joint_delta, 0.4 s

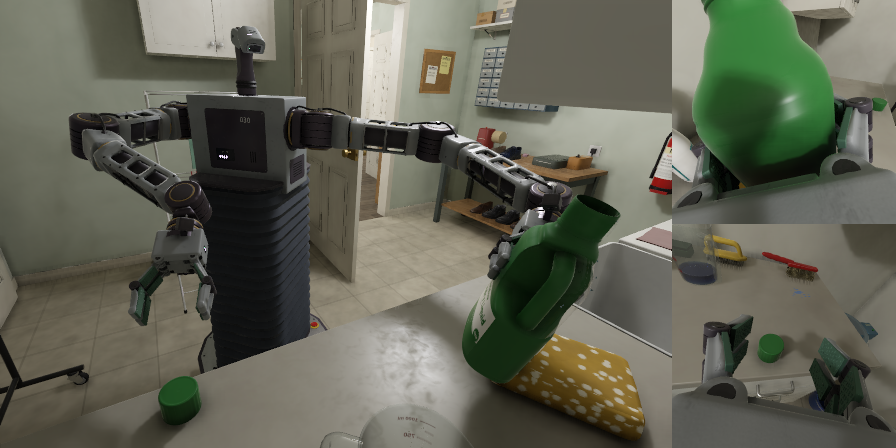R joints 90 0 -104 76 -149 47 -98, 695 229 1016, 78 40 -48, 45 -89 0, 85. L joints 98 100 -107 69 -11 46 109, 544 774 1094, 93 -26 -26, -19 -94 27, 91. Torso joints 351. Camera 1041 597 1364, -89 -25 -39, -28 96 3

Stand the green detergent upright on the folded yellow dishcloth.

R500501500501499500501500 L513546503474516453380490
